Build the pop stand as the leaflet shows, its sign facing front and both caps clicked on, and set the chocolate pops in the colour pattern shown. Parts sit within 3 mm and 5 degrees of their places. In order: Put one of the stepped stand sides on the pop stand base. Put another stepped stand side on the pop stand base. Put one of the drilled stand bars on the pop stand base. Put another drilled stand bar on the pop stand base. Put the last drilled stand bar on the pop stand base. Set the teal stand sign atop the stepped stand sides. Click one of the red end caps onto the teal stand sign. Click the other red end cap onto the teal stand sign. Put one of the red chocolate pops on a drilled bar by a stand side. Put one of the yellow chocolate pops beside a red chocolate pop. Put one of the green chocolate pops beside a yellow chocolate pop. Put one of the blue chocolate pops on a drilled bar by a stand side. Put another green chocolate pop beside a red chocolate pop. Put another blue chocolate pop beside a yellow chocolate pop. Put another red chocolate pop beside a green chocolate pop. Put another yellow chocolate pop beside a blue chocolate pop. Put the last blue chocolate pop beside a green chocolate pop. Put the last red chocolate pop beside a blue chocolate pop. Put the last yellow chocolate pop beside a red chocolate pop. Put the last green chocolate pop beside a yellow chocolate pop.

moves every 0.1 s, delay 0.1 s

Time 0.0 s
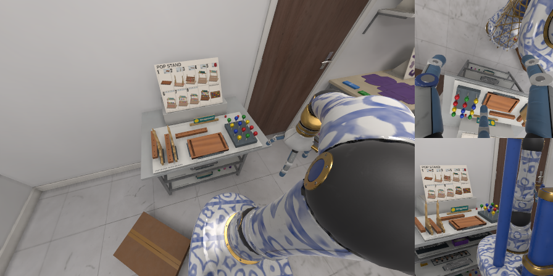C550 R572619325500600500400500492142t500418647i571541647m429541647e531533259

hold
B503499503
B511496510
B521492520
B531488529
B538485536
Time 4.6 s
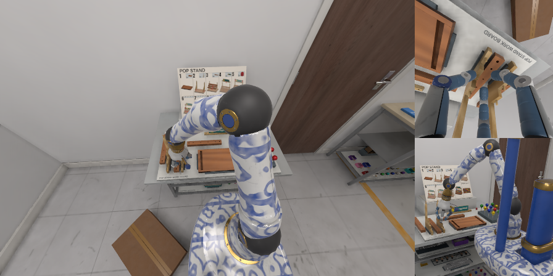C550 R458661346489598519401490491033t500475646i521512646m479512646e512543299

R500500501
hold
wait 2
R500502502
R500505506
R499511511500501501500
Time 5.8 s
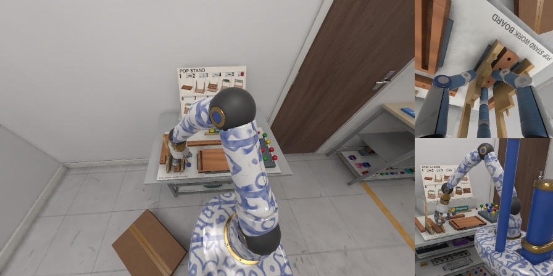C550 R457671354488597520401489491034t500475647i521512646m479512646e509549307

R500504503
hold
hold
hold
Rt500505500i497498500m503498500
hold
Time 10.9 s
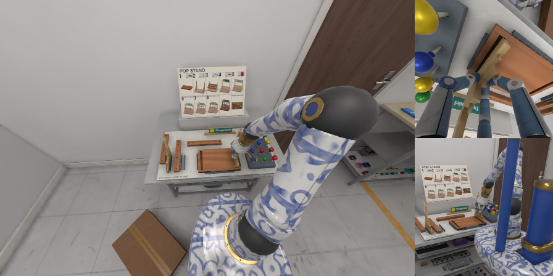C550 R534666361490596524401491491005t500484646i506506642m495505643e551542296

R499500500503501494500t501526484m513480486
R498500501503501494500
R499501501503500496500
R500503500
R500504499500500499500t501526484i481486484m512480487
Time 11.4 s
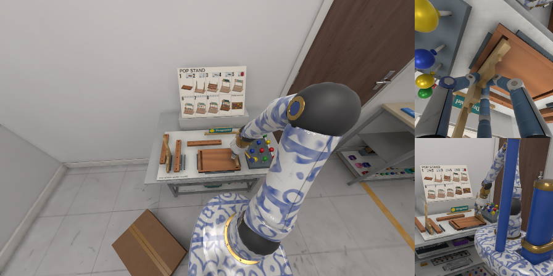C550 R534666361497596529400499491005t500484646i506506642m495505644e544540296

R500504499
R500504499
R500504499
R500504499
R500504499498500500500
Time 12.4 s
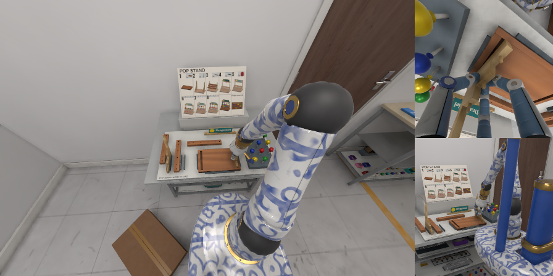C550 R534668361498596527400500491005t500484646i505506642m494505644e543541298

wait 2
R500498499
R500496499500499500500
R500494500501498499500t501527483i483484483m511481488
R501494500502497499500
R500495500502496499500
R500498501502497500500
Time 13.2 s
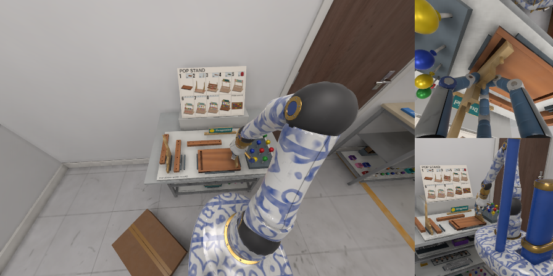C550 R534667360498596529401501489005t500484646i504506641m494505644e543540296

R500500501501498500500
R500501500t501527483i484483484m511481489
hold
R500500500
hold
hold
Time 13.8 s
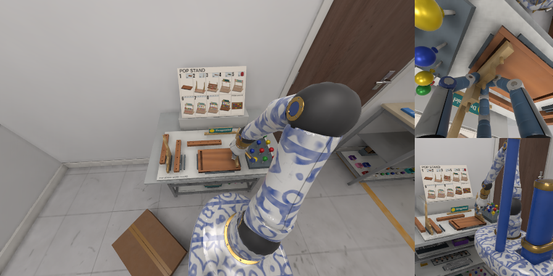C550 R534666361497595530401502486005t500484646i504506641m494505644e543540296

hold
R500500500502498499500i485482484m510482490
R500501500503497499500
R499501500503497499500
R500502501
R500503500
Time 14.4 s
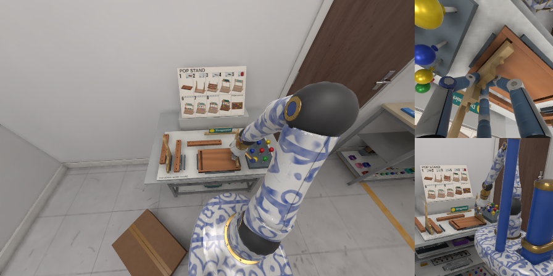C550 R534667361497594533402503483005t500484646i505506641m494505644e542540296

R500504500
R500504499
R500504498i485481483m510483490
R500504498499500500500
R500504499498500500500
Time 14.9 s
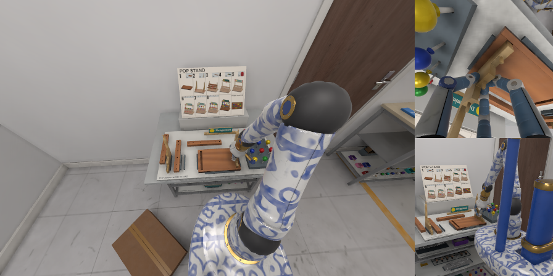C550 R534669360497594533402503483005t500484646i505506641m494505644e541541297

R501504500497500500500
R500504501497500499500
R500505501
R500505501
Ri486480483m510484491
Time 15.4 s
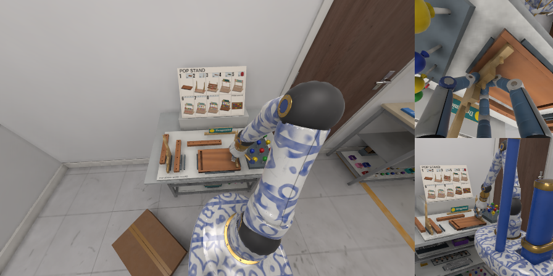C550 R534672361498596529402503482005t500484646i505506641m494505644e542542300

hold
R500501501
hold
Rt500525484i485483484m511489492
R500501500t500512494i493492494m504494497
R500500500t500499500i500500501m500499500
Rt500499500i501500500m499500500
R500500500t500499500i502501500m499500500
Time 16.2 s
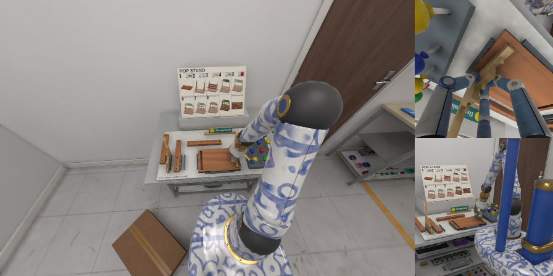C550 R534672361498596529402504482007t500482646i505507642m493505645e541542301

R500499499t500499499m499501499
Rt500497500i504501500m497502500
R501497498t500492500i512504503m487507501
R501494496i514505504m487506501
R500486490t500497500
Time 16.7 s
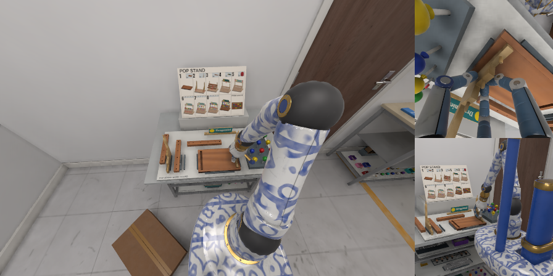C550 R534671360498596529402503482018t500477646i510509642m488508645e541542300

R497478483499500501500t500501500i506502502
R486472478
R471472478499501501500m500500501
R457477480i501500501
R450484484498501501500
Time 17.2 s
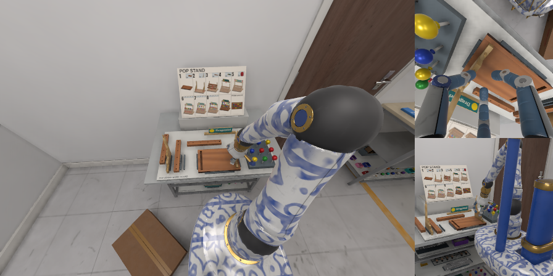C550 R529660352498596529401503483034t500475646i521512646m478513646e538536285

R446490489497501501500
R444493492497501501500
R442496493498501501500
R442498494498502501500
R443500496498502501500
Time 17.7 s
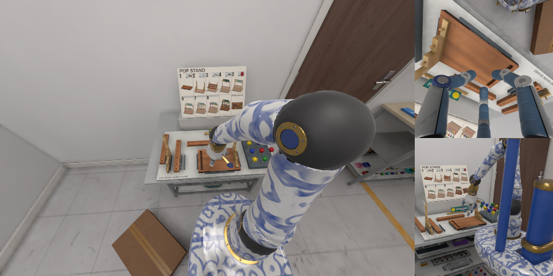C550 R502654345498596526401502486034t500475646i522513647m479512647e530534280

R443501498498501501500
R443503498498501502500
R444504499
R444505500499502501500
R445506501499502501500
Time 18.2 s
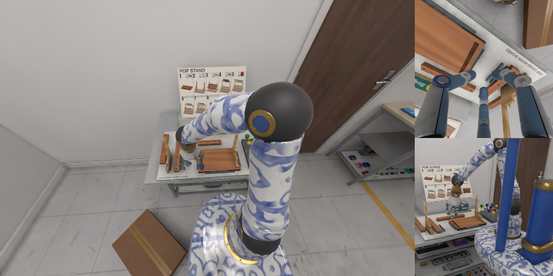C550 R472655343498597523401501488034t500475646i522513647m479512647e522539294

R445508502499501501500
R446510504499501501500
R452512506
R460513507
R474512508500500501500
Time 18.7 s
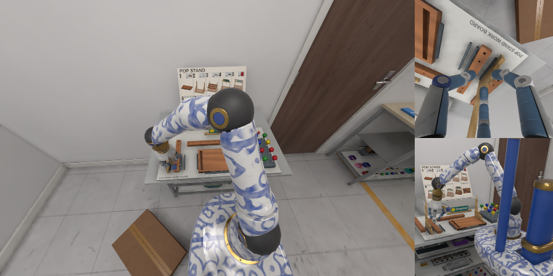C550 R444660344499598521400500492034t500475646i522513647m479512647e506550307

R488511508
R498506505
R500502502
R500500501
hold
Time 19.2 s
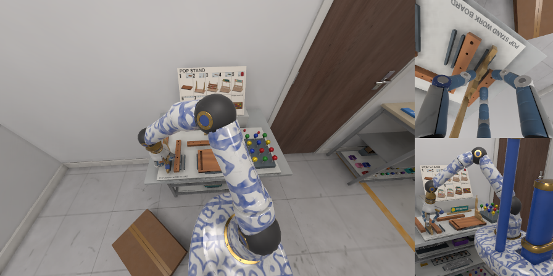C550 R437664347498598521400500492034t500475646i522513647m479512647e500555311

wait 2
R501503503i498499499m501499499
R501508506i499500500m500500499
R500514510m500500499
R499518513m499500500
R499515512m500500501
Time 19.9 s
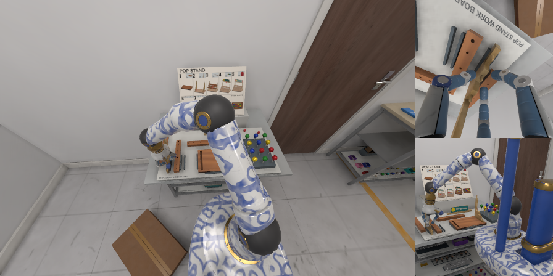C550 R437667350498598521400500492033t500475646i521512647m479512646e499557313

R500511508
R500505503
hold
hold
hold
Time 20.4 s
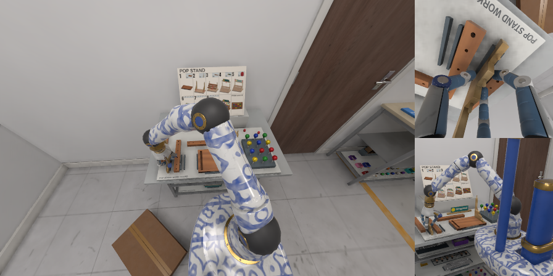C550 R437672353498598521400499492033t500475646i521512647m479512647e498561316

hold
Rt500502501i497498500m503498500
Rt500504501i496497500m505497500
Rt500505500i495497500
Rt500506500i495497500m505497500
Rt500506500i495497500m505497500
Rt500505500i495497500m505497500
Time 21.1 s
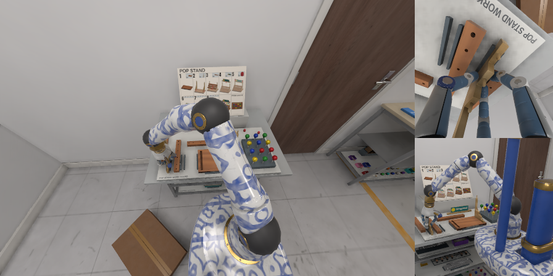C550 R437672353498598521400499492021t500481647i515509647m484509647e498561316

Rt500501500i495497500m505497500
Rt500500499i495496499m500500499
Rt500511495i489493493m512493493
Rt500522489i480487485m522487485
Rt500528484i473483476m529483477
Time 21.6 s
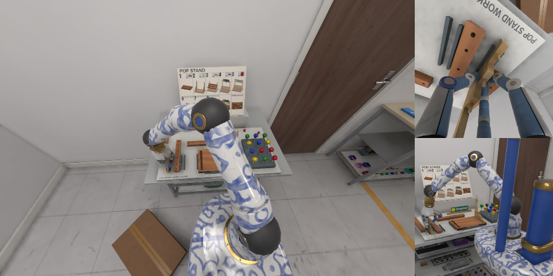C550 R437672353498598521400499492009t500483647i508507645m492507645e498561316

R500498500i477483480m522483481
R500496500e504500502
R500492500i479483481m520483482
R502489500
R509483501i479482482m523484480
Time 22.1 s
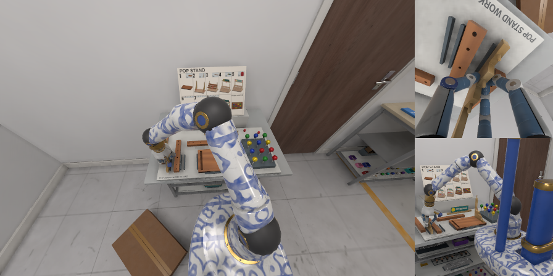C550 R437670353498598521400499492006t500484647i506506644m495506644e499560316

R521479502500501500500
R537482502501501500500i477484480
R548487502
R555492503501500499500
R557496504501500498500
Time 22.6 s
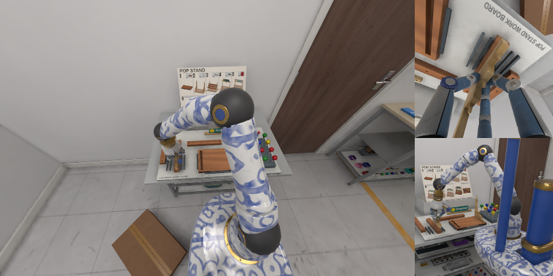C550 R453662354497597522400499492006t500484646i506506644m495506644e509551311

R557500504501500498500
R554503503501500499500
R546505503501501499500
R537506502
R522507502
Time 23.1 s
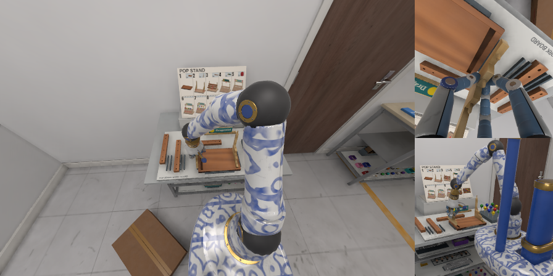C550 R480663357499597525400501493006t500484646i506506644m495506644e522544304

R510507501
R503505500
R501502500
hold
hold
hold
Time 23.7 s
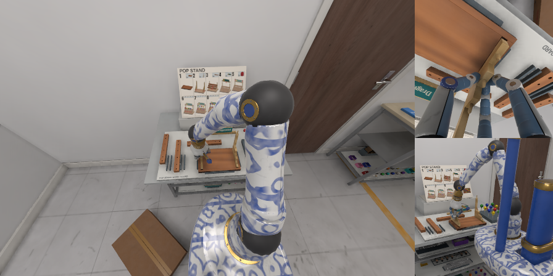C550 R484666357500597525400501493006t500484646i506506644m495506644e524544305

R500500500501500500500
R500501500503501499500
R500502500
R500502499502501499500
R501503499
R500504499
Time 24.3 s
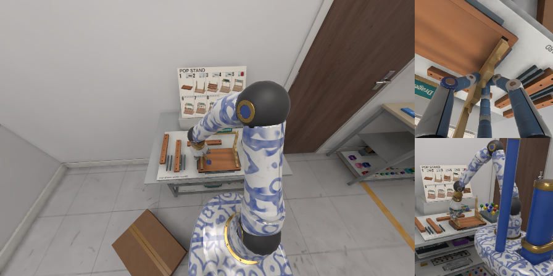C550 R484667357501596527400503494006t500485646i506506644m495506644e522544304

R500505499
R500504499
R500503499499500500500
R500503499498500500500
R500504500497500500500
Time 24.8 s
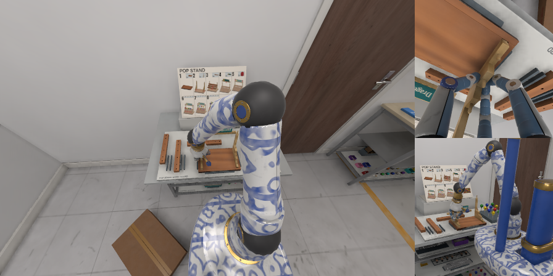C550 R484669357501596527400503494006t500485646i506506644m495506644e520545305

R500505501
R500505501498500500500
R500504501
R501503501
hold
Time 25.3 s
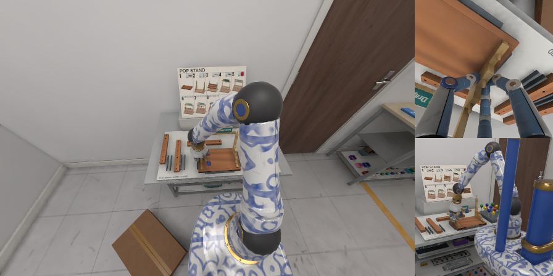C550 R484671357501597524400503494006t500485646i506506644m495507644e521547308

R500501500
hold
hold
Rt500515492i486490490m513490490
Rt500501499i498499499m501499499
R500500499t500499500i501500500m499500500
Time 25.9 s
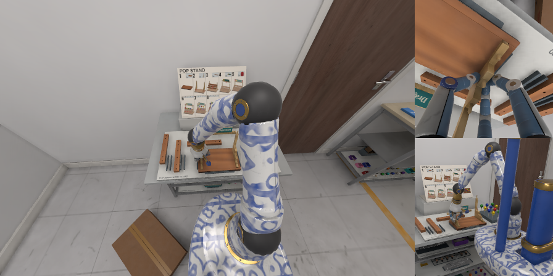C550 R484671357501597524400503494006t500484647i506507644m495507644e521547308

Rt500499500i501501500m499501500
R501500499t500499500i502501500m499501500
R501499498t500498500m498501500
R500496497t500492500i509504501m490504501
R500492495500501500500t500487499i517507501m483507501
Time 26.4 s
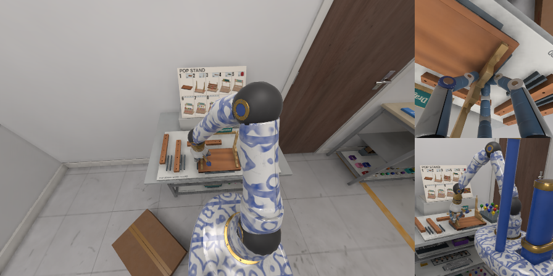C550 R485671356501597524400503494013t500480647i509508645m492509644e521546308

R501484489500503500500t500484500i520509502m480509502
R501474483499505501500t500486500i518508501m482508501
R501463479498510503500t500493500m488505501
R502455480498514504500t500497500
R503450485497517504500
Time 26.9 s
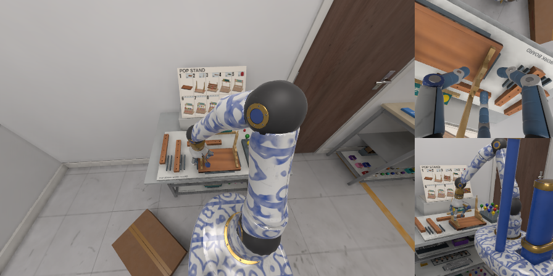C550 R485658349501597523400500505059t500462647i532518646m468518646e524540297

R503446492496520504500
R503447504496521504500
R503449516496522504500
R504455529496524504500
R505464540496525504500
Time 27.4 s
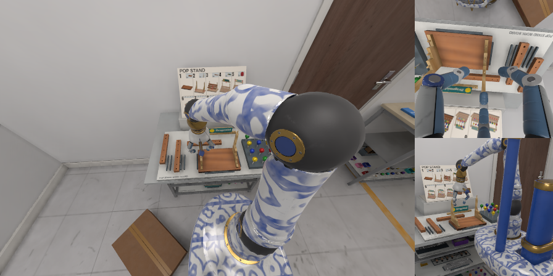C550 R487632350501599517409494540061t500462647i533519646m467519647e527534279

R505479548496525504500
R505493552496525504500
R504510552497525503500
R504523550497525502500
R503535542497525502500e498527549
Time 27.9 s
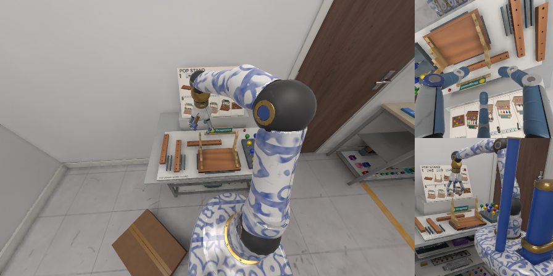C550 R489627374501600509435494576061t500462647i533519646m467519647e528540298

R503543535498524502500
R502548527498523502500
R501551521498522501500
R501553515498520501500
R501552510499518501500
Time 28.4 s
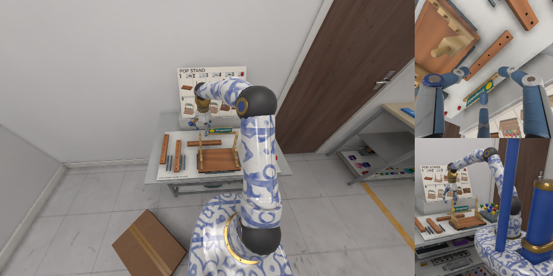C550 R489650389500600502472498596061t500462647i533519646m467519647e526555320

R501546506499515500500
R500538503499511500500
R500527501500507500500
R501517500
R501508499
